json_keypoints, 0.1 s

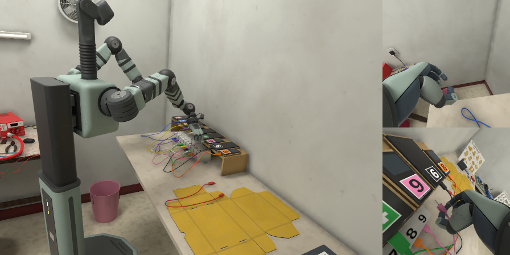R 526 -245 110, 4 -6 -100, -39 -92 4, 2, tips 17 28 91, 15 48 92, 6 38 53, -8 36 47. L 526 257 204, 50 0 -87, 0 -100 0, 11, tips 15 -23 90, 15 -56 92, 5 -37 62, -9 -34 55. Base. Camera -462 -1015 647, 72 61 -33, 66 -75 8
{"right": {"points": [521.7, -238.3, 230.2, 530.6, -234.7, 110.0, 522.0, -255.4, 110.9], "thumb": [17.5, 27.8, 90.8], "index": [15.3, 47.7, 92.0], "middle": [5.7, 37.8, 53.0], "ring": [-8.2, 35.8, 47.4]}, "left": {"points": [466.3, 257.3, 308.2, 525.7, 241.4, 204.0, 525.8, 272.6, 203.9], "thumb": [14.7, -22.8, 90.4], "index": [14.5, -56.3, 91.8], "middle": [5.3, -37.0, 62.1], "ring": [-8.6, -33.9, 55.3]}, "base": [0.0, 0.0, 0.000]}

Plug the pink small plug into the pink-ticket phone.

{"right": {"points": [525.2, -239.1, 229.9, 533.9, -236.7, 109.9, 526.3, -255.1, 110.6], "thumb": [17.6, 38.0, 85.6], "index": [16.9, 38.6, 86.8], "middle": [5.7, 37.4, 53.1], "ring": [-8.2, 35.0, 48.0]}, "left": {"points": [466.1, 257.4, 308.2, 525.7, 241.3, 204.0, 525.7, 272.7, 204.0], "thumb": [14.8, -22.6, 90.4], "middle": [5.3, -36.9, 62.6], "ring": [-8.7, -33.9, 55.3]}}
